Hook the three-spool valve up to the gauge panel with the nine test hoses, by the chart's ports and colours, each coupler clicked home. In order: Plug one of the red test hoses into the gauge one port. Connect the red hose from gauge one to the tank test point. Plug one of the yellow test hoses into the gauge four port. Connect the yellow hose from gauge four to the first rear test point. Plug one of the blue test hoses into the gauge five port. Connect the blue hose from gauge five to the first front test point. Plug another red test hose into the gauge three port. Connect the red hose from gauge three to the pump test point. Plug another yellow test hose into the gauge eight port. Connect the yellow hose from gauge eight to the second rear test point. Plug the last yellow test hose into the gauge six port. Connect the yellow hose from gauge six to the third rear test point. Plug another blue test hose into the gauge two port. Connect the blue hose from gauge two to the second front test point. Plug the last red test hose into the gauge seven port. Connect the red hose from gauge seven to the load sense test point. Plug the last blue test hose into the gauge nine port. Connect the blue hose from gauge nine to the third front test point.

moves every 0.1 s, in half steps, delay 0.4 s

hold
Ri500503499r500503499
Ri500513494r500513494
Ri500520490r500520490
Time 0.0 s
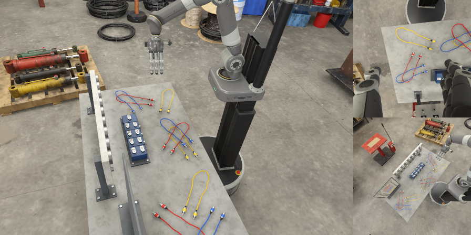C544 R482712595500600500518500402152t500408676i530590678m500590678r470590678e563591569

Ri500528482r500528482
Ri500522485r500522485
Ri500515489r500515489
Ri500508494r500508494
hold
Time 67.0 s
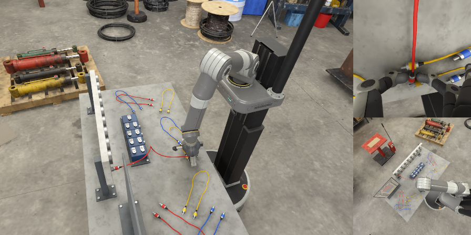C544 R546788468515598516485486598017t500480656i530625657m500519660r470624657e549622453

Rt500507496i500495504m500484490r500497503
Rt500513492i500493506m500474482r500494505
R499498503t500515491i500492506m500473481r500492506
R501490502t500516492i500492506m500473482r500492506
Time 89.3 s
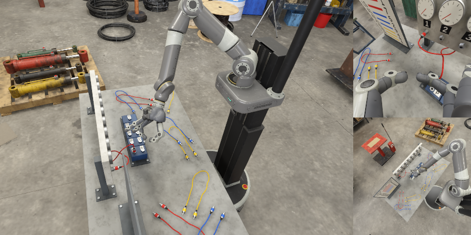C544 R485733447476573436416518551018t500478658i530625657m500520660r470625657e525603547

R543498449520436546500
R544502450517436545500
R544504450515436544500
R542506451515438544500
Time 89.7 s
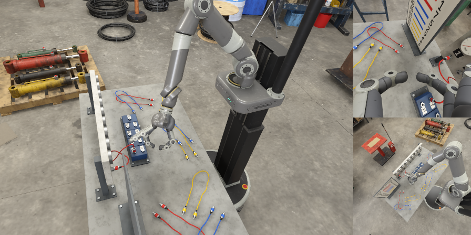C544 R497730434481576438403478502018t500478658i530625657m500520660r470625657e532592522

R543510449515438544500
R544516450512438543500
R542520451512438543500e541508419
R539522455512440543500
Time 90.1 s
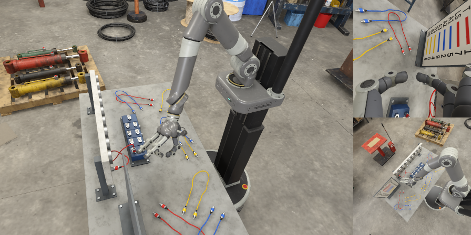C544 R506731423485578439427450453018t500478658i530625657m500520660r470625657e540588503

R539526455509440542500
R537532455509440542500
R534538459511440541500
R534540459511440541500
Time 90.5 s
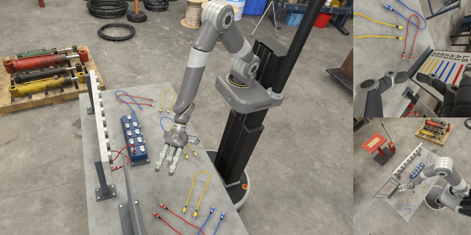C544 R516735412488579440477439424018t500478658i530625657m500520660r470625657e548589486

R534544463510440544500
R531546465510438544500
R531554465509440542500e561552424
R532564462509440542500
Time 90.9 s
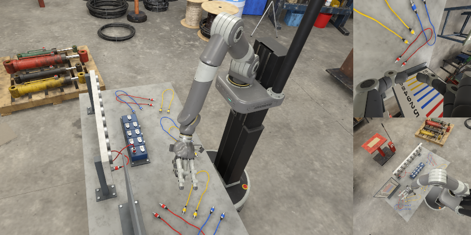C544 R524743402491581442533447422018t500478658i530625657m500520660r470625657e556594470

R532572464509448535500
R526574469508466523500
R516566482505482511500
R508546492
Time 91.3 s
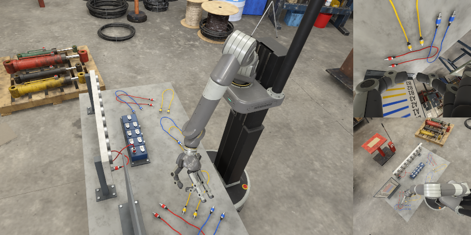C544 R531754394492582444580471447018t500478658i530625657m500520660r470625657e567604454

R504526498
R501512502500500500500
R501506502
hold
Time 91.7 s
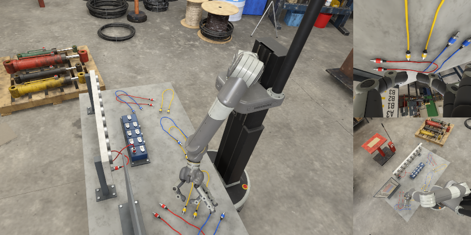C544 R536769388493584446593486467018t500478658i530625657m500520660r470625657e575618442

hold
R500500500
hold
hold
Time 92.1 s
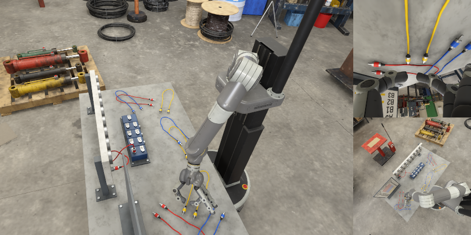C544 R536772388493584446593486467018t500478658i530625657m500520660r470625657e575622440

R498522501
R498544501
R496556502500498500500
R499556503
R499546503499498498500e494546487
R500532500
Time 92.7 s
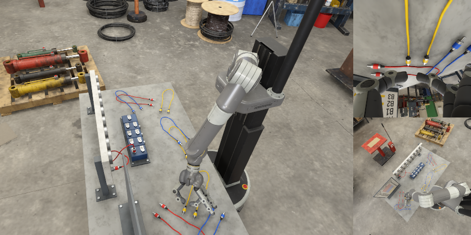C544 R536775388493584446593486467018t500478658i530625657m500520660r470625657e574624440

R498516501500500500500i500502498
R499508503
Rt500504501i500497503m500495500
hold
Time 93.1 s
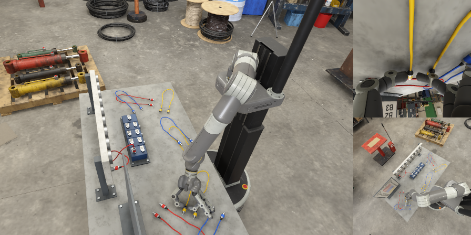C544 R536786388495584446594485468018t500478658i530627655m500520660r470625657e572635436

Rm500495500
Rt500503501m500495500
Rt500501499i500496504m500495497r500499501
Ri500494505r500497503
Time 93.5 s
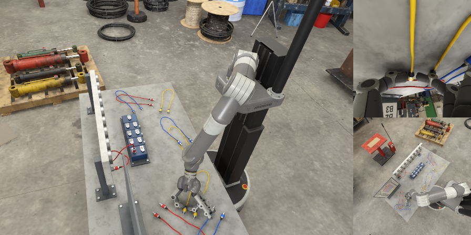C544 R535787388495584446593485468014t500480657i530628653m500518660r470625657e571636436

R503502501t500502499i500494506m500494497r500496504
R502494504i500493506m500496498r500497503
R499484503t500503499i500493506m500496499
R498476501t500504498i500493506m500495498
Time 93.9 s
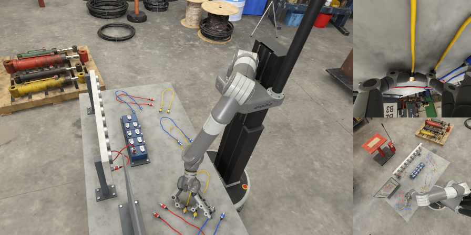C544 R535787388495584446593484468009t500482657i530628654m500514660r470624657e571636436

R498464501i500493506r500499501
R500450500t500505498i500494505m500493497r500498501
R500440500i500492506r500497502
R501440502t500506497i500493505m500492496r500496503
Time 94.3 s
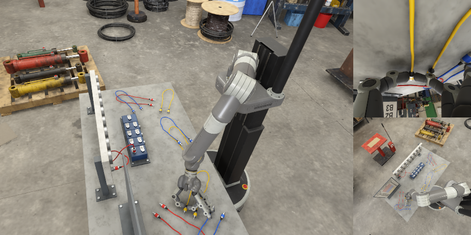C544 R536785388495584446594485468009t500482658i530622659m500514660r470621661e572634437

R500452500t500507497i500493505m500490496r500492506
R499468498t500507496i500493504m500490495
R500482500t500508496i500494504m500489494r500493505
R500492500i500494503m500487493r500495503
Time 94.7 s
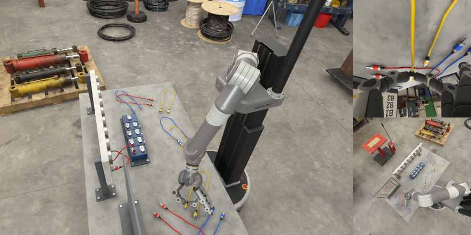C544 R536773389494584446594486468008t500482658i530614665m500514660r470617663e573625439

Rt500509495i500493504r500496503
Rm500486492r500495503
Rt500510495i500494503m500485492r500495503
R494486507i500494503r500498501
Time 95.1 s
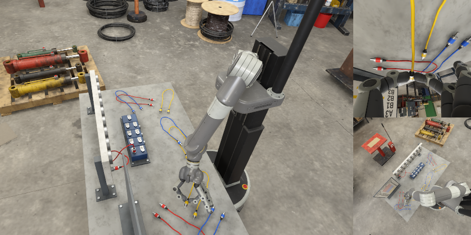C544 R536767389494584446594486468008t500482658i530607670m500514660r470610669e574618442

R486460517r500497501
R466438537500504500500t500510494i500496502r500497502e489448535
R441430560500508500500t500511493m500484490r500496502e479440546
R427434578502516499500t500512493m500482489r500496502e471440554
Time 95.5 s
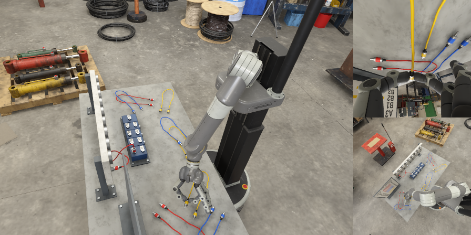C544 R536767389494584446594486468008t500483658i530600674m500514661r470604672e574618443

R417442586501524497500t500513492i500501500m500480488r500499500e469448555
R415452589501530497500i500502499r500499500e471458550
R412464593501534497500t500514491i500504498m500479487e469468544
R410474594501534497500i500504498m500478487r500501499e467478539
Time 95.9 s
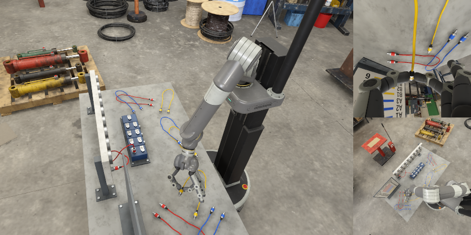C544 R526754399491584446592486464008t500483658i530595676m500514661r470601674e571607450

R410482594501534497500t500515491i500504498m500478486r500502499
R410488594499534498500t500515490i500503498m500477485
R408494594499536498500i500500499m500477486r500499500
R408496594502536499500t500516489i500498501m500476484r500497501
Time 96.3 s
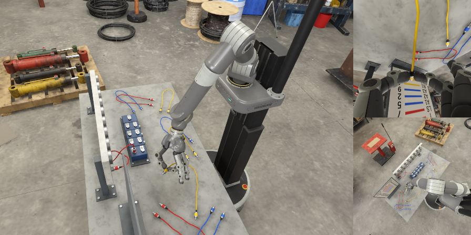C544 R507744419481584450581485443008t500483658i530598675m500514661r470599674e565598461

R408498594502534499500i500497502m500475484e461508526
R410498594500534500500t500517489m500475483r500498501e458512525
R410500594499534498500t500516490i500497502m500476485r500498501e455514528
R407500593499532498500t500517489i500497501m500475483r500497502
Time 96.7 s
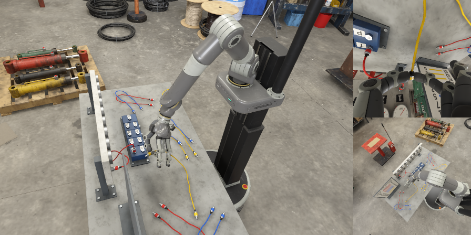C544 R487742440470585456563483424008t500483659i530600673m500514661r470600674e555596469

R406502589500526500500t500518487m500473481
R412510569500518500500m500472480r500499501
R421522539500510500500m500472481r500499500
R440526513t500519486m500471479
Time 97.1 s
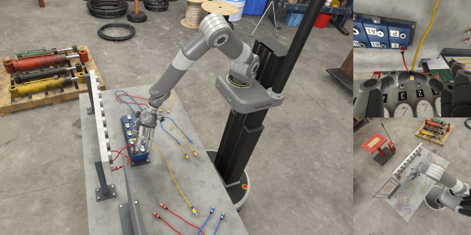C544 R466742461461585465541482411008t500483659i530597675m500514661r470597675e546598475

R464520498m500470479
R483510492t500520486m500470478
R492504492t500519487i500499501m500471480
Rt500516490i500496502m500476485r500496502
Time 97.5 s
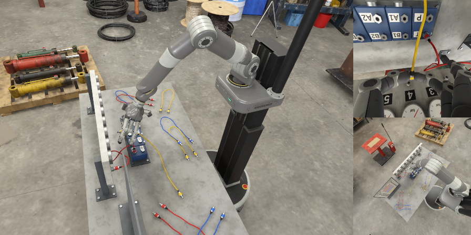C544 R448745474458585470530482406008t500483659i530595676m500514661r470595676e534604482

Rt500512492i500493503m500481489r500493503
R500500500t500510493i500496502m500484491r500496502
Rt500510494i500499500m500483490r500499500
Ri500503499r500503499
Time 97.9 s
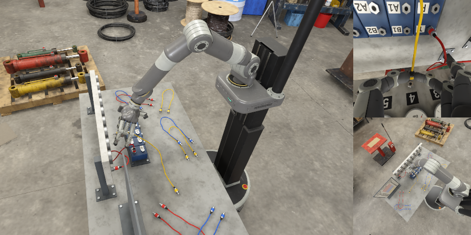C544 R444747472457585470530482406008t500483659i530595676m500514661r470595676e531609483

hold
hold
Ri500502499r500502499
R494498501503498501500
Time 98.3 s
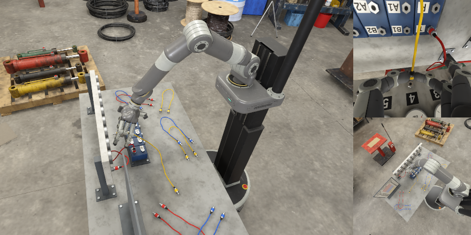C544 R444748472457585470530482406008t500483659i530590678m500514661r470590678e531609482

R482494499504492500500e498508494
R477494497503492501500e495510498
R481498495503496501500t500511493m500482489
R485498496t500510494m500483490
R489498496
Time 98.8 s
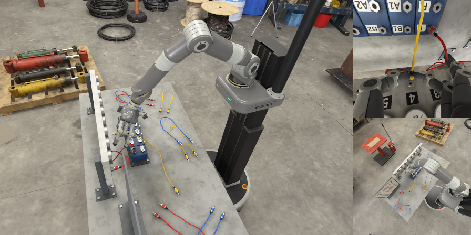C544 R443747472457585470532483407008t500483659i530594677m500514661r470594677e531609482

R489500496
R492500497
R493500499
R495498498
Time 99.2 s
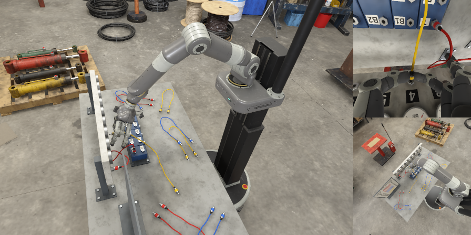C544 R438747471458586470535485407008t500483659i530594677m500514661r470594676e530611482

R492498497
R489498496
R489500496t500512493m500480488
R489500496t500514492m500477486
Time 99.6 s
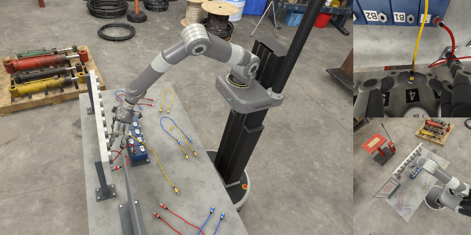C544 R437747471458586470534485407008t500483659i530594677m500514661r470594676e529612482

R490500498t500516490m500475483
R492498497t500518489m500472481
R492498497t500519487m500470478
R492498497498500501500t500520486m500469477
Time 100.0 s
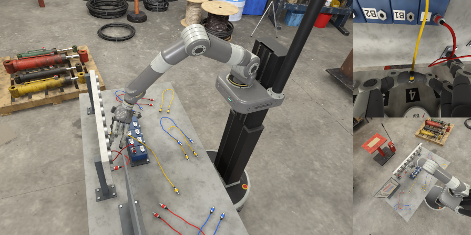C544 R436747471458586470534485407008t500483659i530594677m500514661r470594676e529613482

hold
hold
R497498497t500511494m500482490
R499498498t500499500m500499500
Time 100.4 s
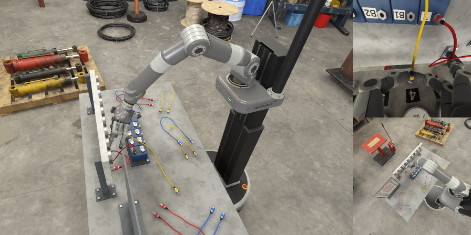C544 R436747470458586470534485407008t500483659i530594677m500514661r470594676e529613482

R500498500t500498500m500501500
R502500499t500497500m500503500
R509510500499504498500t500496500m500504500
R514520498497506499500t500498500i500511494r500511494
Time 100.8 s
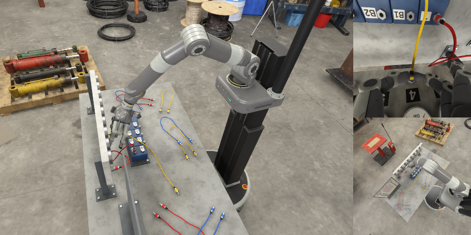C544 R436747470458585470534484407008t500483659i530594677m500514661r470594676e529613482

R510514498497504499500t500500499i500517491m500502499r500517491
R503504501i500517491r500517491
Ri500516490m500500499r500515491
Rt500505500i500516488m500495500r500516488
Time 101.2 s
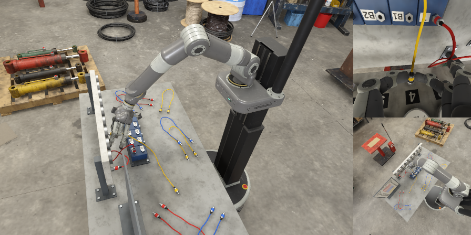C544 R437748470458586470533483407013t500480659i530594676m500516661r470594676e529613482

Rt500505500
Rt500505500m500495500
Rt500499500m500494500
Rm500494499
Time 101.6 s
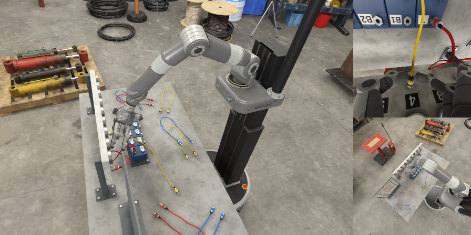C544 R438749470458585470532483407014t500480658i530615665m500517660r470614665e528613482

Rt500503497m500494496r500499501
Rt500512493i500497503m500485489r500494505
Rt500518489i500493506m500476482r500493506
Rt500519489i500491508m500474481r500492506
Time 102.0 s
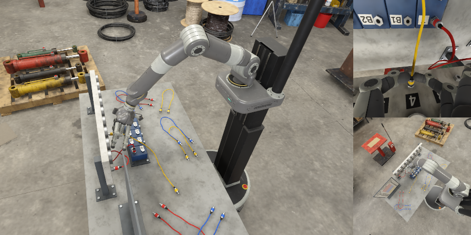C544 R438749470458585470532483407005t500483659i530624657m500512661r470624657e528613482

R495498498t500515492i500492507m500478486r500492506
R489496496t500511494i500492506m500483490r500492506
R487494495i500491506m500484490r500492505
R482494495t500512493m500481488r500492505
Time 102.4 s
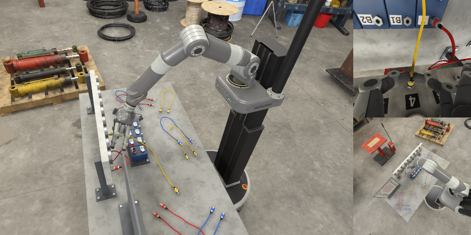C544 R438750470458586470532483407001t500485657i530620661m500510659r470619662e528614482

R480496494t500514492i500493504m500478486r500492505
R479496492t500516491i500493504m500476484r500492505
R479496492t500517489i500493504m500473481r500492505
R482494493t500518489i500494503m500472480r500494503
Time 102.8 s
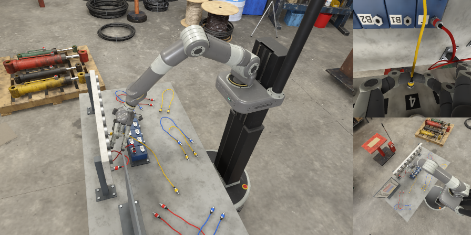C544 R437750470458586470532483407001t500485657i530610669m500510659r470609669e528614482

Ri500495502
hold
Ri500496502r500497501
hold
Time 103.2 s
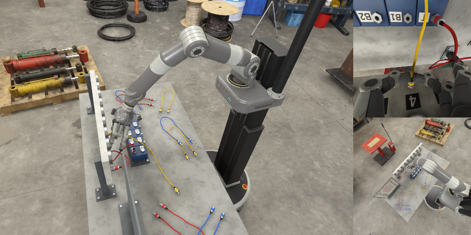C544 R436750470458586470532483407001t500486657i530602673m500510659r470600674e527615482

hold
R489494494
R494494496
R501494497
R506494499
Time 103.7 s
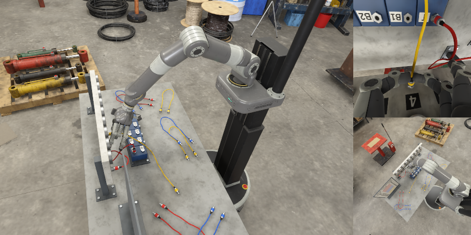C544 R436750470458586470532483407001t500486657i530596676m500510659r470596676e527615482

hold
R504496500
hold
hold
